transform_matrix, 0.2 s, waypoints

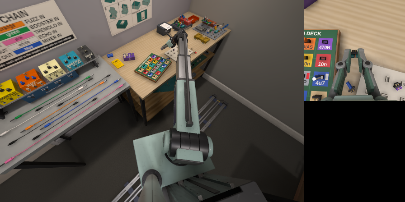R 938 -218 89, 48 48 -73, 70 -71 -1, 14. Base. Camera 18 152 790, 47 -13 -87, -27 -96 0
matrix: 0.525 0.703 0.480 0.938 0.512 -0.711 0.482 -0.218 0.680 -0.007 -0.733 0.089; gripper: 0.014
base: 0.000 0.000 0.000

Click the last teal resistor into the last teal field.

matrix: 0.624 0.695 0.357 0.907 0.594 -0.719 0.361 -0.203 0.507 -0.014 -0.862 0.104; gripper: 0.000
